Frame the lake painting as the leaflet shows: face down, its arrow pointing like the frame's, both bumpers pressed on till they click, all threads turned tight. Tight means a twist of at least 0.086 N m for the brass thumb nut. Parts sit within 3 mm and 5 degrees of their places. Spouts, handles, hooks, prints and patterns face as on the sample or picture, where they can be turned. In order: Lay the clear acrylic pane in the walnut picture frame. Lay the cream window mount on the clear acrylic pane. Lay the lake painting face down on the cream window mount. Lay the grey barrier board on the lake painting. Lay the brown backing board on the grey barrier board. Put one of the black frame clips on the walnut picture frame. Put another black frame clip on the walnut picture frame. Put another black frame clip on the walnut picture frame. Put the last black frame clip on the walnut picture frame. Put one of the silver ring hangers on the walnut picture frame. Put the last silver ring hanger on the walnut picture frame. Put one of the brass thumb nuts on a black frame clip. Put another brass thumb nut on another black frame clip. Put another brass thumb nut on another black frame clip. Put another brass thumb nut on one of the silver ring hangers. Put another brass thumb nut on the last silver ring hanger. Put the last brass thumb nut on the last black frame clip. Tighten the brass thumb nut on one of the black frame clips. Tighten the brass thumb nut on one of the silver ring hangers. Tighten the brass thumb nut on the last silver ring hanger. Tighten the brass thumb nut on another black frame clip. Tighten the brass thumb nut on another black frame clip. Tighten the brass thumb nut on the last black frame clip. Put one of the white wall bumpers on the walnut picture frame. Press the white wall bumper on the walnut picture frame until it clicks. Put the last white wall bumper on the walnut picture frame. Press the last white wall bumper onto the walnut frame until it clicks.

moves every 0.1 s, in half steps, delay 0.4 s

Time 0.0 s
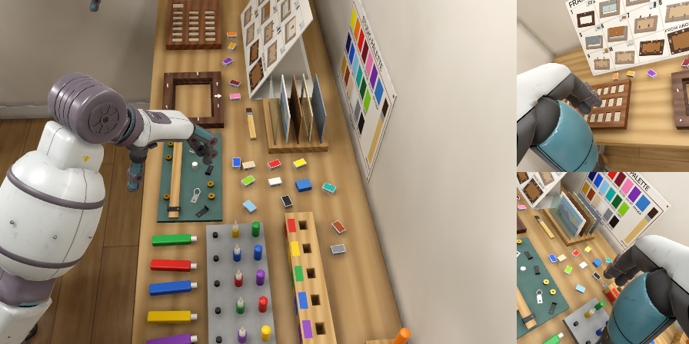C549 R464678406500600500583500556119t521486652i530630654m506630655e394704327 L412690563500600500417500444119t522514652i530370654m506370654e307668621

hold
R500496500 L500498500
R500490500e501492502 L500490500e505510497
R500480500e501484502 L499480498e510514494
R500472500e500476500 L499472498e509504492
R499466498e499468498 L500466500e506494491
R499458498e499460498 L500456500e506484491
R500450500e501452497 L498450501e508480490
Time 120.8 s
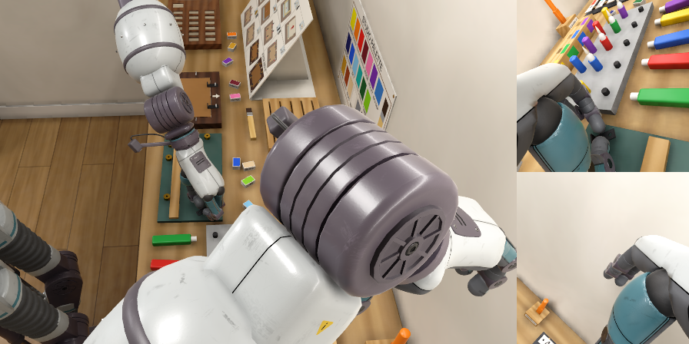C549 R539610311500600500594500533119t521486652i530630654m506630655e444626249 L476740428504600496430505571000t524456632i528428635m508445581e416638547

L496476596477468509500
L491482588479458511500
L491484576481452514500
L488488561482448516500e415520519
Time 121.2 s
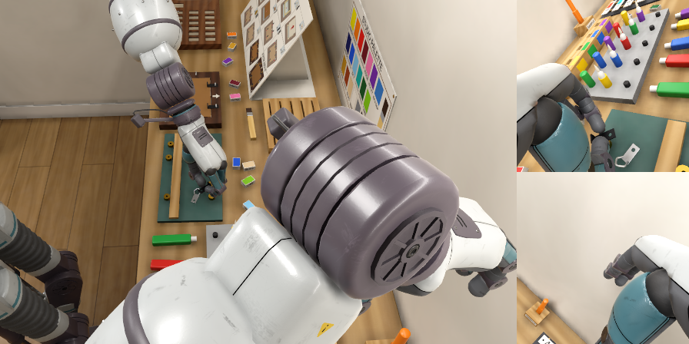C549 R539610311500600501594500533119t521486652i530630654m506630655e444627249 L476733443502599488424509565000t524456632i528428635m508445581e402629558

L490490548485446518500
L488492542486446520500
L488490542488446519500
L486492542489446521500
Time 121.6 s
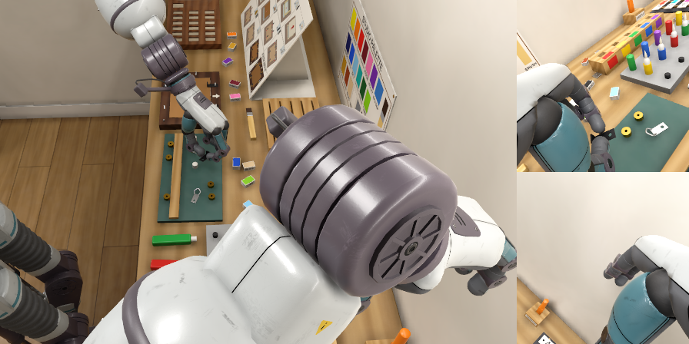C549 R539610311500600501594500533119t521486652i530630654m506630655e444627249 L474729461499596472407509535000t524456632i528428635m508445581e381631565

L485492537489448521500
L484492538489448523500
L482492539491448527500
L482492539492450529500e493486504
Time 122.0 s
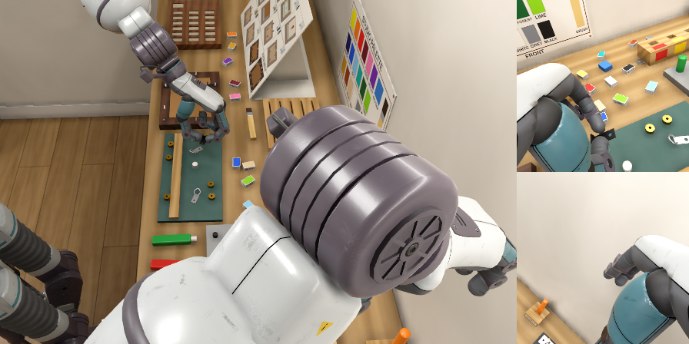C549 R539610311500600501594500533119t521486652i530630654m506630655e444627249 L472727470498592462400496494000t524456632i528428635m508445581e369634566

L481494538490452530500e498484504
L480492536490452530500e499486503
L478492537493450530500
L477492535494452532500
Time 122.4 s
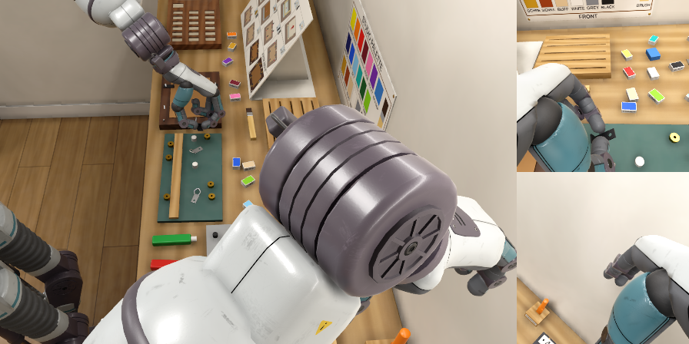C549 R539610311500600500594500533119t521486652i530630654m506630655e444627249 L468724479498589454413476457000t524456632i528428635m508445581e365633567

L474494535495454534500
L474492535496454535500
L472492534497454537500
L472494534498454539500
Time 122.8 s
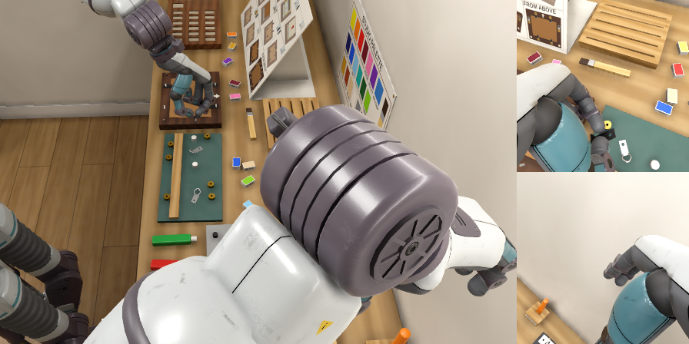C549 R539610311500600500594500533119t521486652i530630654m506630655e444626249 L464722487498585447442456431000t524456632i528428635m508445581e364631568

L470494532500454538500
L469494531501456537500
L467494530501456537500e514492501
L466494528503456536500e516492499
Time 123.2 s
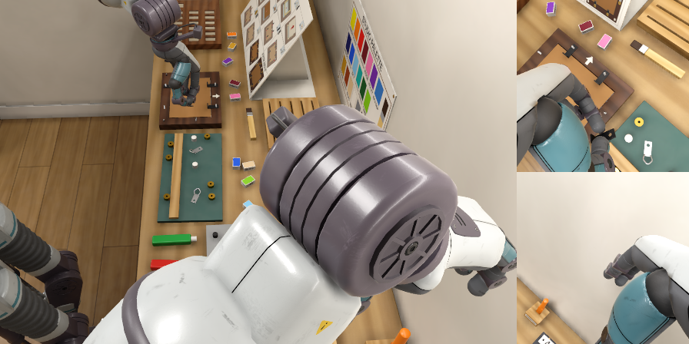C549 R539610311500600500594500533119t521486652i530630654m506630655e444626249 L458721494497582443483443419000t524456632i528428635m508445581e365629568

L465494526506456536500
L464498525506456536500
L464496525508456535500
L461496524508456535500
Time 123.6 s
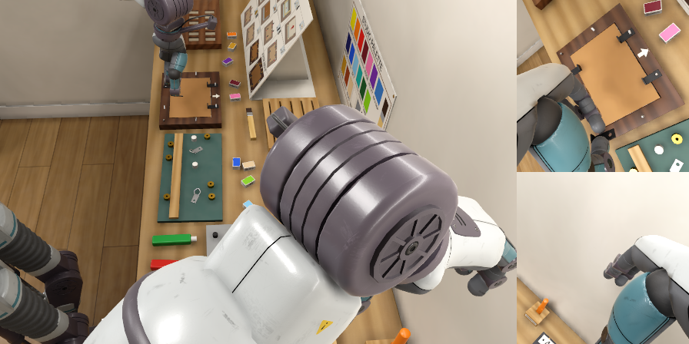C549 R539610311500600500594500533119t521486652i530630654m506630655e444626249 L450719502496582442527445421000t524456632i528428635m508445581e367628568

L460498522509454534500
L459500521513454532500
L458500519514454531500
L458500516516452530500
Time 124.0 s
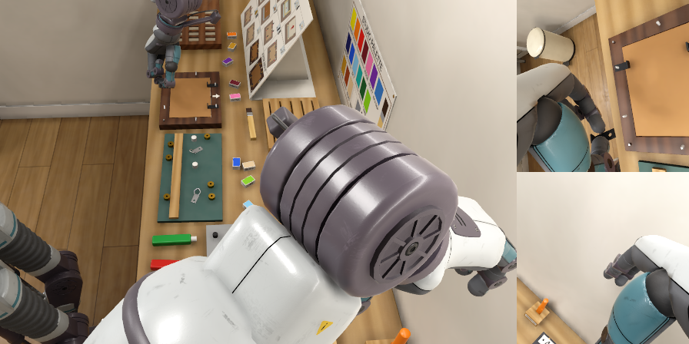C549 R539610311500600500594500533119t521486652i530630654m506630655e444626249 L442718508494584446565462434000t524456632i528428635m508445581e367628568

L458502516515452528500
L462504514516452526500e488494503
L465508512517452525500e488494503
L471514506516450523500e487498501
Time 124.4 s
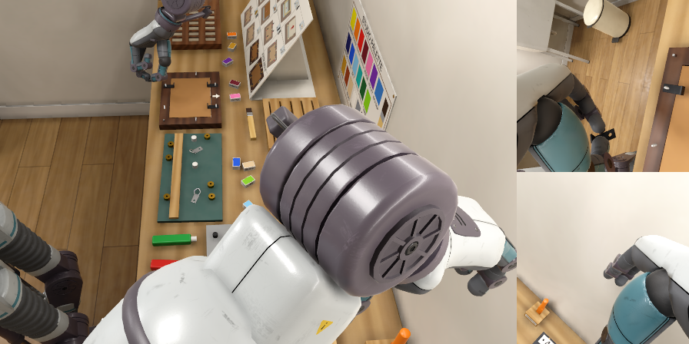C549 R539610311500600500594500533119t521486652i530630654m506630655e444626249 L433718513493588452591485460000t524456632i528428635m508445581e365628568

L476516503517448520500
L480518503518448517500
L484518501518450517500
L496518498517448516500
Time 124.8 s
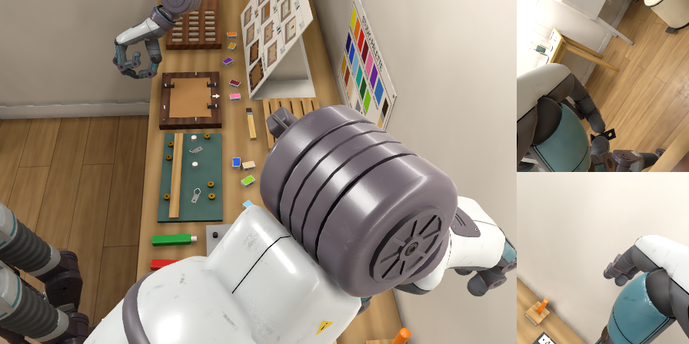C549 R539610311500600500594500533119t521486652i530630654m506630655e444627249 L424720516493592462600506496000t524456632i528428635m508445581e361627569

L511516495516446511500
L526516493515446509500
L537516491514446508500
L544514492515444505500
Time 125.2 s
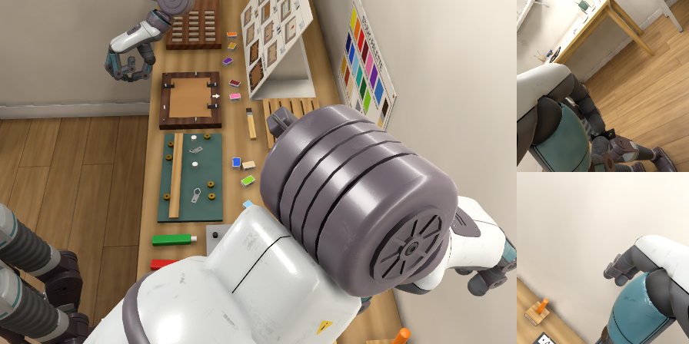C549 R539610311500600500594500533119t521486652i530630654m506630655e444627249 L421724517493596473592517536000t524456632i528428635m508445581e358628569

L546512491514444503500
L546512491511444503500
L546512491508444502500
L545510493507444500500e489492502
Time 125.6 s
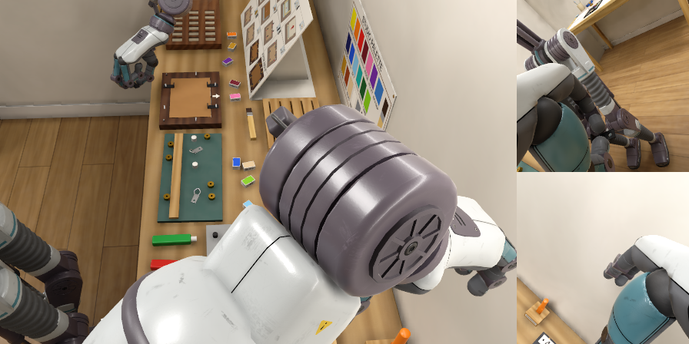C549 R539610311500600500594500533119t521486652i530630654m506630655e444626249 L427728515495598483567516572000t524456632i528428635m508445581e357629569

L546510495506444499500
L546510495504444500500
L541512494504448500500
L533512496503460498500
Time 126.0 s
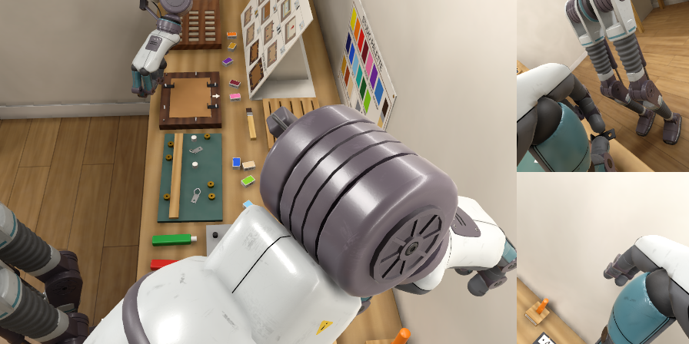C549 R539610311500600500594500533119t521486652i530630654m506630655e444626249 L437730513497599490531510595000t524456632i528428635m508445581e356629569

L524512497502470496500
L513512499502482496500
L506510499
L502506499
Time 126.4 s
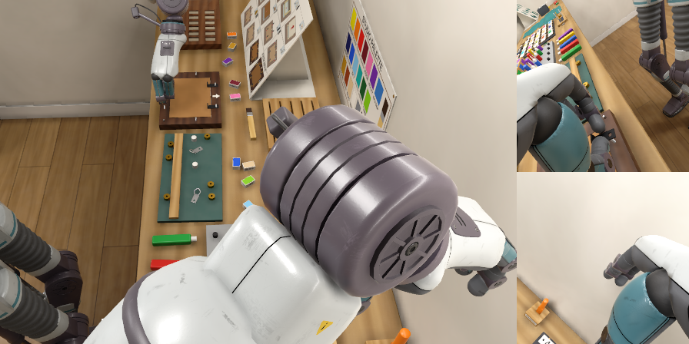C549 R539610311500600500594500533119t521486652i530630654m506630655e444626249 L446733512499600494491506599000t524456632i528428635m508445581e354629569

hold
hold
hold
L493504497
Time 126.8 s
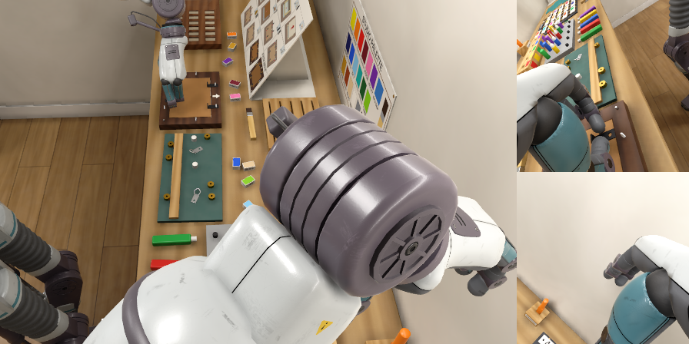C549 R539610311500600500594500533119t521486652i530630654m506630655e444626249 L449735512501600495480505598000t524456632i528428635m508445581e354629569

L488510496
L488510496
L491506496
hold
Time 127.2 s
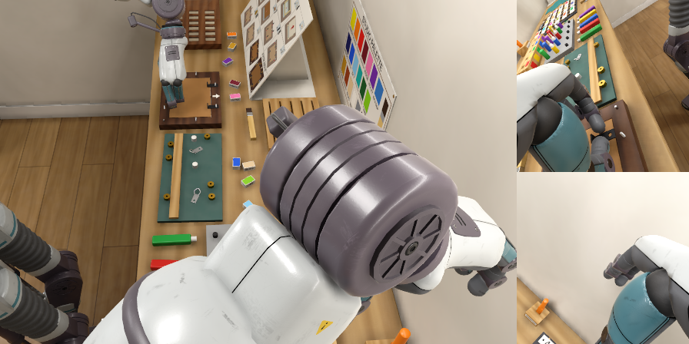C549 R539610311500600500594500533119t521486652i530630654m506630655e444626249 L449736512501600495481505598000t524456632i528428635m508445581e353629569

L497504499
L500506500
L500508500
L500508500
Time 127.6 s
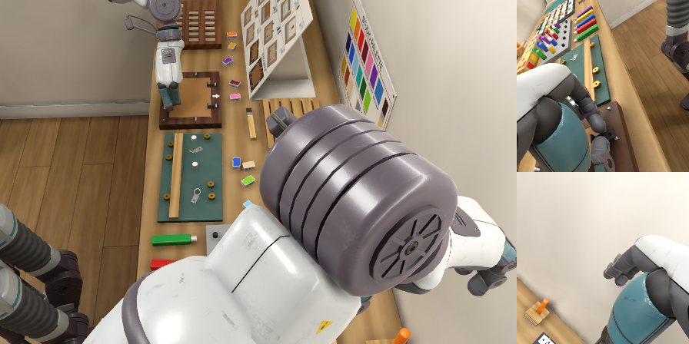C549 R539610311500600500594500533119t521486652i530630654m506630655e444626249 L447737511501600495481505598000t524456632i528428635m508445581e352629569

L500510500
L500512500
L500512500t501498500i500502499
Lt500499500i500501500
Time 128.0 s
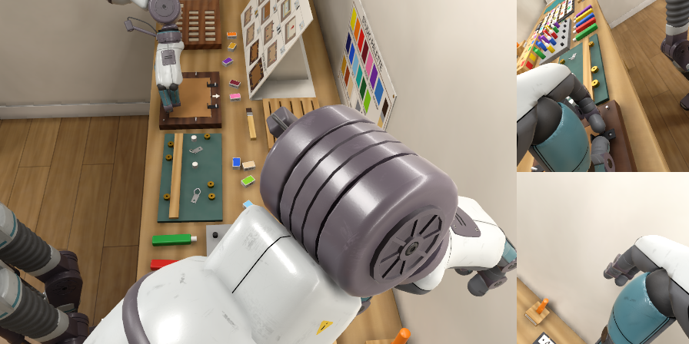C549 R539610311500600500594500533119t521486652i530630654m506630655e444626249 L447739511501600495481505598000t524456632i528428635m508445581e353630568

Lt500501500i500499500
hold
Lt500502500i500498500
Lt500502500i500497500m500501505
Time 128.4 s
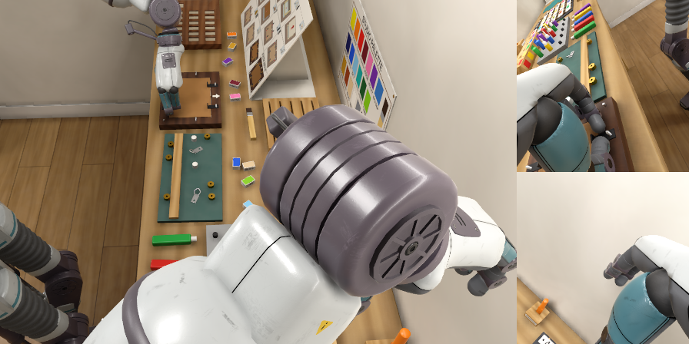C549 R539610311500600500594500533119t521486652i530630654m506630655e444626249 L447741511501600495481505598000t524456633i527428635m508445581e353631568

Lt500502500i499498500m500500507
Li499498500m500500508
Lm500500507
L500494500m500500505
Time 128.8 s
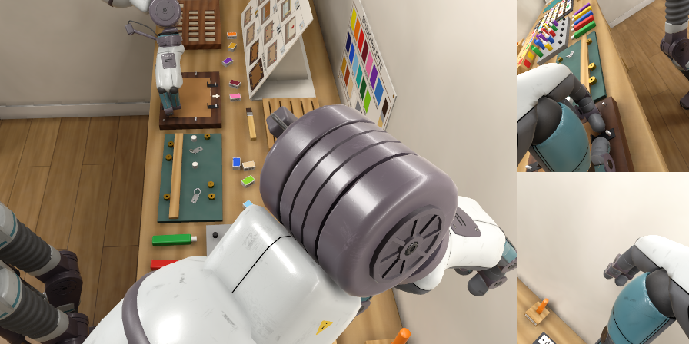C549 R539610311500600500594500533119t521486652i530630654m506630655e444626249 L446741511501600495481505598002t524458633i527426635m508445582e353631568

L500486500
L504478500m500500502
L510474501
L514480503
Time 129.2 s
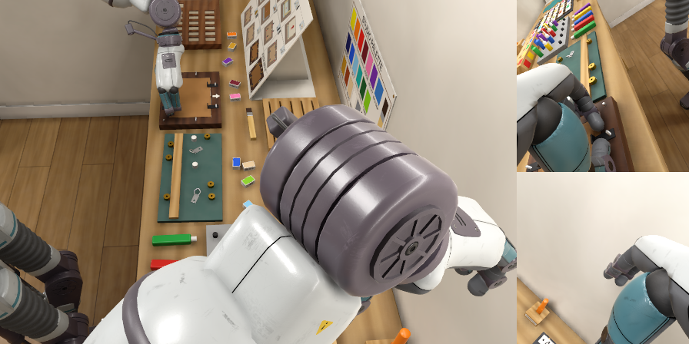C549 R539610311500600500594500533119t521486652i530630654m506630655e444626249 L446740511501600495481505598004t524459633i527424635m508446591e353631568

L514488503
L510494501
hold
hold
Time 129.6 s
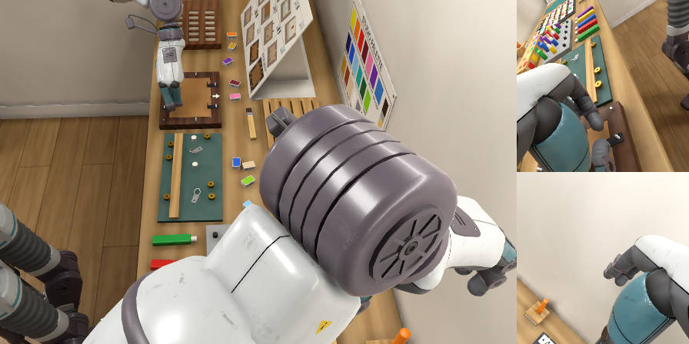C549 R539610311500600500594500533119t521486652i530630654m506630655e444626249 L448736511501600495481505598004t524459633i527424635m508446593e353629569

hold
L500496493500506500500t500502500i500499500
L504492483500514500500
L508488467500528500500
L511486453500540500500i500499500
